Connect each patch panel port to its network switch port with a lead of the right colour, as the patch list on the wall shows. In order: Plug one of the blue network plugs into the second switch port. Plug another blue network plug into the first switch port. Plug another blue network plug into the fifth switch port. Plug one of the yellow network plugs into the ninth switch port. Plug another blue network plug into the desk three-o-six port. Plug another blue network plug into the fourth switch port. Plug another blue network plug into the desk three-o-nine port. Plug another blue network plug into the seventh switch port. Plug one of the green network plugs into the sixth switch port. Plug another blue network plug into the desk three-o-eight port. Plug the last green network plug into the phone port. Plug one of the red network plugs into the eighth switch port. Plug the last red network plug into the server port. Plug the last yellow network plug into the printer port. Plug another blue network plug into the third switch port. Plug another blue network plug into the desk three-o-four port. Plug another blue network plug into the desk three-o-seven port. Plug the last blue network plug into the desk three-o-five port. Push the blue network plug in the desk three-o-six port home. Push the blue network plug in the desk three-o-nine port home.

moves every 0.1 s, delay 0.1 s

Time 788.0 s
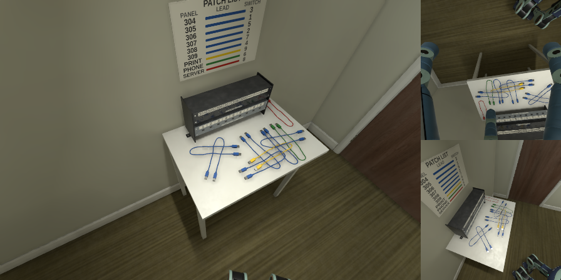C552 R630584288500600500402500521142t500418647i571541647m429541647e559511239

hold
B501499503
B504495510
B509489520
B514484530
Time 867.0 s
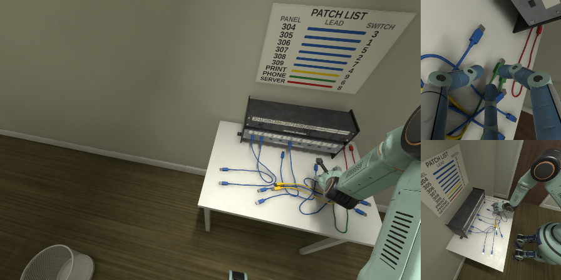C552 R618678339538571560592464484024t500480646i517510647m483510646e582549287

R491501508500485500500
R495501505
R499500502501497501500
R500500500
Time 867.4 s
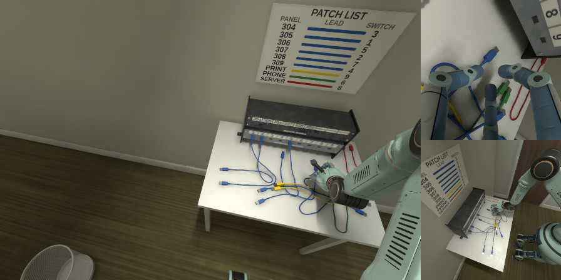C552 R614678342527571565593464500024t500480646i517510647m483510646e584549286

R501500499500500500500
hold
hold
R502504508
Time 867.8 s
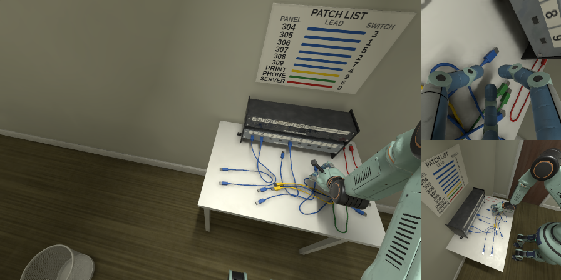C552 R614678342526571566593464501024t500480646i517510647m483510646e584549286

R505508516
R506512520500499500500
R506513520
R505512516
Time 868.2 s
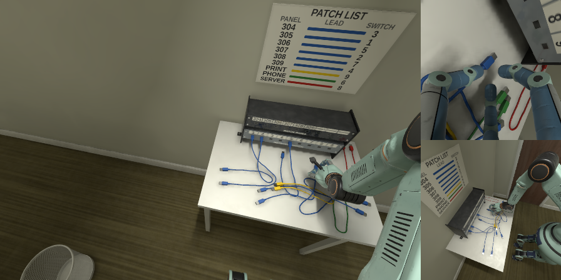C552 R616682349526571566593465502024t500480646i517510647m482510646e585555290

R503511511
R502510507
R502509505
hold
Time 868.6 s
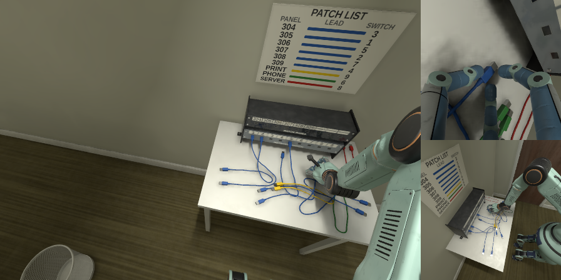C552 R618687353526571566593465502024t500480646i517510647m483510646e586560292

R500502501
Rt500498501
hold
Rt500502501i496497500m503498500
R501503500t500503501
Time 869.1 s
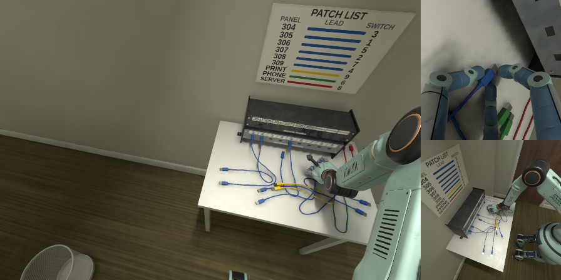C552 R618688354526570566593465502023t500482646i517510647m483510646e586560292

R501504500t500503501i496497500m503498501
Rt500503501i496498500m503498501
Rt500499500i497498498m502498499
Rt500503498i493497496m506495496
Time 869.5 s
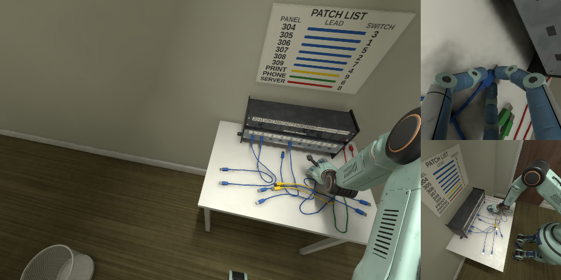C552 R618688354526570566593465502014t500486646i512507647m486509647e587560293

Rt500505496i491495494m509492493
R500501499t500507496i490494494m511491493
R500495498t500512494i487492491m516488489
R500489496500501500500t500513493m517487488
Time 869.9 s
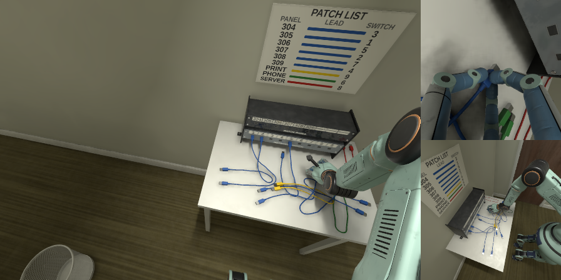C552 R618687353526571566593465502006t500487645i504502641m488509645e586560292

R502489494500506500500t500509496i496498498m511490493
R504493493500511500500i498499499
R506497493500514500500m511489492
R508498492500517500500
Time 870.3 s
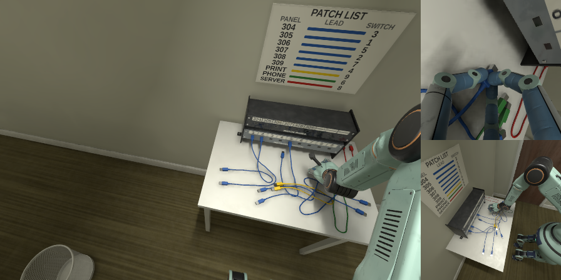C552 R620684350534570562593465488005t500487645i503502641m488509645e584556291

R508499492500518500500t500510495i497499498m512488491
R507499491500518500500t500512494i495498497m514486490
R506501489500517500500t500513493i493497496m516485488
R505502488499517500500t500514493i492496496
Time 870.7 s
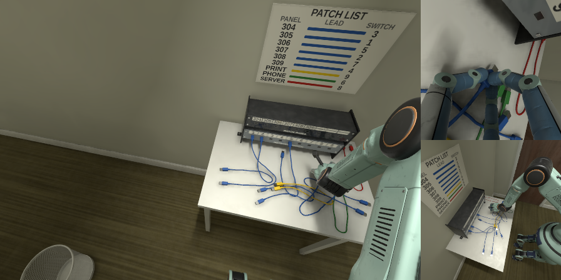C552 R623684346549571551587465465005t500487645i503502641m488508645e580556293

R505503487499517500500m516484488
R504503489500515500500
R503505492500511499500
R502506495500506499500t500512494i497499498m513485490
